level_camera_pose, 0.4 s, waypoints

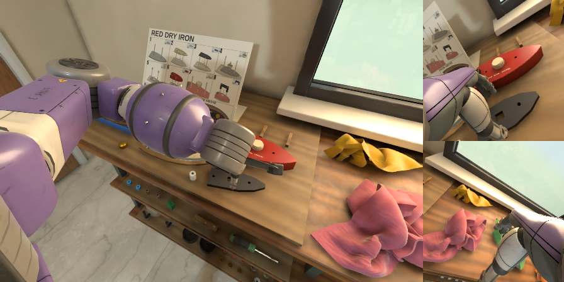R 382 240 49, 0 100 0, 65 0 76, 96, tips 15 -12 123, 21 106 124, 4 106 125, -13 107 122. L 63 401 311, 0 100 1, -22 1 -98, 67, tips 15 -6 124, 23 -88 126, 6 -88 125, -10 -40 66. Base. Head 41 43. Camera 457, 0 68 73, 100 0 0
R595560262500600500565500576096t500500500i500500500m500500500r500500500 L516600328500600501478501402067t500500500i500500500m500500500r500500500 B500500500 E500500

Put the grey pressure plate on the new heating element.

L515608328500600501478501402057t500494500i500504500m500505500
